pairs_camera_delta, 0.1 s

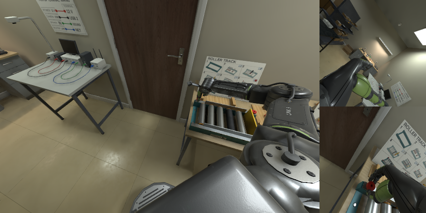R 293 -60 799, 0 68 73, 37 -68 63, 22, tips 15 28 124, 25 65 126, 6 65 125, -10 43 56, -22 42 51. L -464 -69 69, -30 -72 63, 95 -20 22, 96, tips 15 12 123, 21 -106 124, 4 -106 125, -13 -107 122, -28 -104 102. Base. Head -26 47. Camera 625, 0 -68 -73

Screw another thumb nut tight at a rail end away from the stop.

R: position x=-1 y=+2 z=+2 rotation rx=-0.1 ry=+6.8 rz=+7.3 grip=-15 thumb thumb_x=+1 thumb_y=+15 thumb_z=-4 index index_x=-2 index_y=-10 index_z=-3 middle middle_x=+0 middle_y=-5 middle_z=-2 ring ring_x=+0 ring_y=+0 ring_z=+0 little little_x=+1 little_y=-1 little_z=+1 | L: position x=+0 y=+0 z=+0 rotation rx=+0.0 ry=-0.1 rz=+0.1 thumb thumb_x=+0 thumb_y=+0 thumb_z=+0 index index_x=+0 index_y=+0 index_z=+0 middle middle_x=+0 middle_y=+0 middle_z=+0 ring ring_x=+0 ring_y=+0 ring_z=+0 little little_x=+0 little_y=+0 little_z=+0
